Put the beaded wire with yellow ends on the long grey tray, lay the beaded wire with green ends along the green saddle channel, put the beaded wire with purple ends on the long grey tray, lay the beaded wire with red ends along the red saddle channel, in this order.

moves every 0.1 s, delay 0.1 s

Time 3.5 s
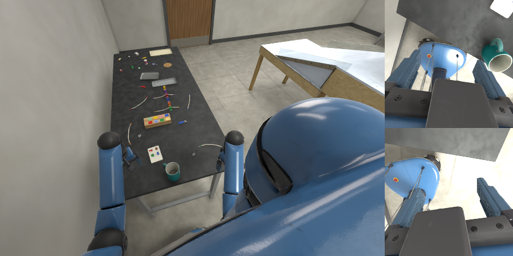C550 R547696348500600500580500560094e538656270 L428677330500600500580500560094e443642255

hold
B500499500
B499497502
B498494504
B497492505
B496489506
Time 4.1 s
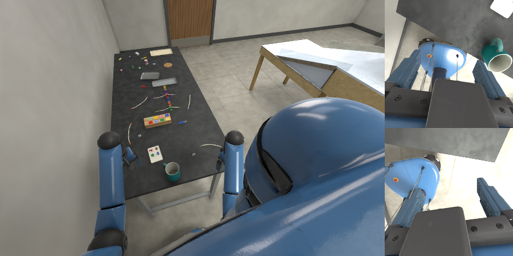C550 R547696348500600500580500560094e539656270 L428677330500600500580500560094e444642255

R501500500 B495486508
B494482510
B493480512
B492478513
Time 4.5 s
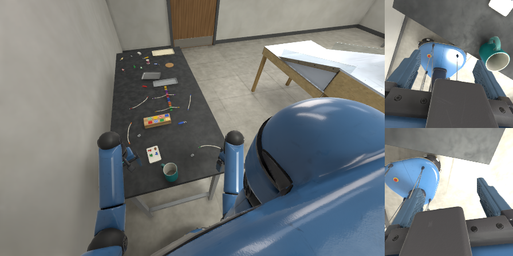C550 R547696348500600500580500560094e539656270 L428677330500600500580500560094e443642256

B492475514
B491473516
B490470518
B489468518
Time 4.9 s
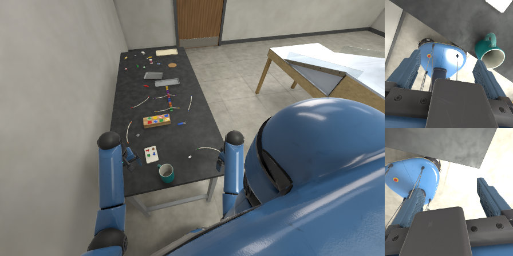C550 R547696348500600500580500560094e539656270 L428677330500600500580500560094e443642255

B489466519
B488464521
B488462523
B487460524
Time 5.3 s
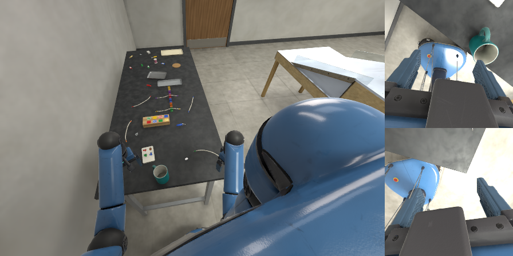C550 R547696348500600500580500560094e539656270 L428677330500600500580500560094e443642255

B487458524
B486457525
B486456526
B485454526
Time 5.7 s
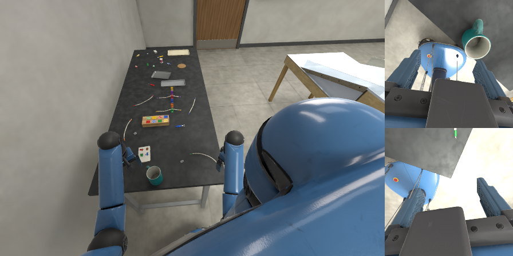C550 R547696348500600500580500560094e539656270 L428677330500600500580500560094e443642255

B485453527
B484452528
B484451528
B484451528
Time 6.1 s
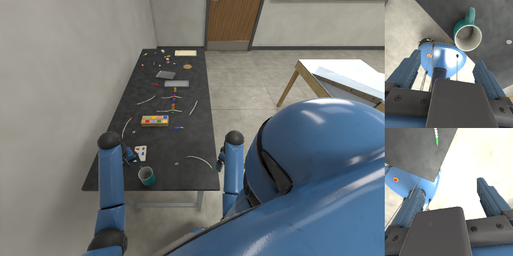C550 R547696348500600500580500560094e539656270 L428677330500600500580500560094e443642255

B484451529
B484450529
B484450529
B484450529
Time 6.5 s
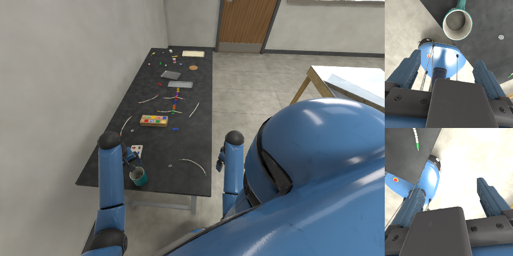C550 R547696348500600500580500560094e539656270 L428677330500600500580500560094e443642256

B484451529
B485451528
B485451528
B484452528
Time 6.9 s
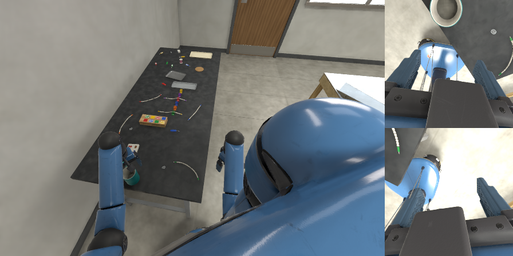C550 R546696348500600500580500560094e541656272 L428677331500600500580500560094e445642256

B484453528
B485454527
B486455526
B486457525
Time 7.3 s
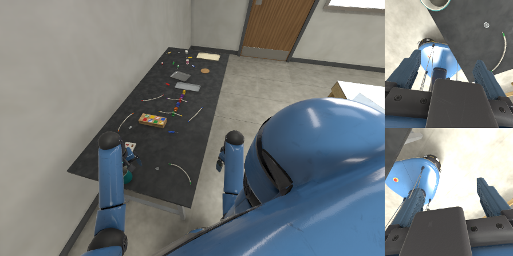C550 R546696348500600500580500560094e538656270 L428677330500600500580500560094e443642255

B486458524
B487460523
B488462522
B488464521
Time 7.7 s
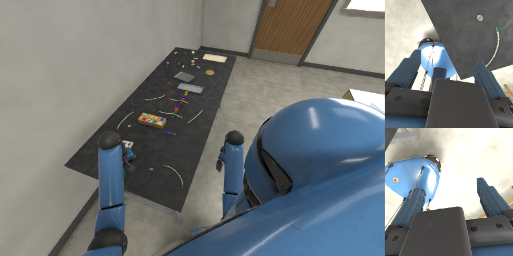C550 R546696348500600500580500560094e540656271 L428677330500600500580500560094e444642255

B488465520
B489468519
B490470518
B491472516
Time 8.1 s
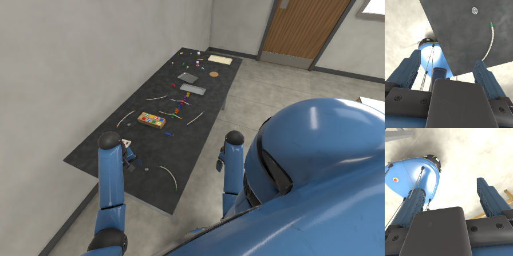C550 R546696348500600500580500560094e539656271 L428677330500600500580500560094e444642255

B492475515
B493478513
B493480512
B494482510
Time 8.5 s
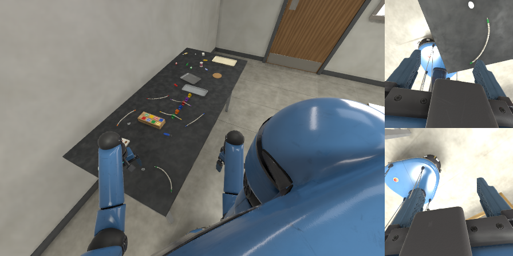C551 R546696347500600500580500560094e538656270 L428677330500600500580500560094e442642255

B495485508
B496488507
B497491506
B498494504
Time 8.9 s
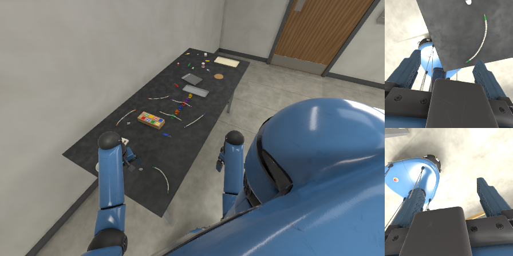C550 R546696347500600500580500560094e538656270 L428677330500600500580500560094e442642255

B499497502
B500498501
B501496502
B502491505
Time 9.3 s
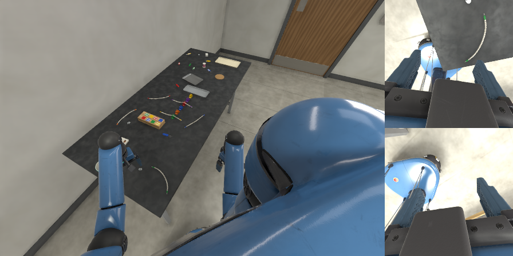C550 R547696348500600500580500560094e538656270 L428677330500600500580500560094e443642255

B503485508
B505480511
B507475514
B508470517
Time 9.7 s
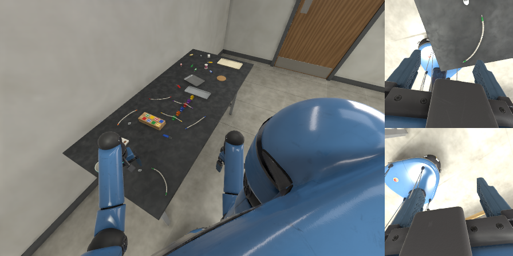C550 R547695348500600500580500560094e539656271 L428677331500600500580500560094e443642256

L500500501 B509466520
B510462522
B511458525
B512454527
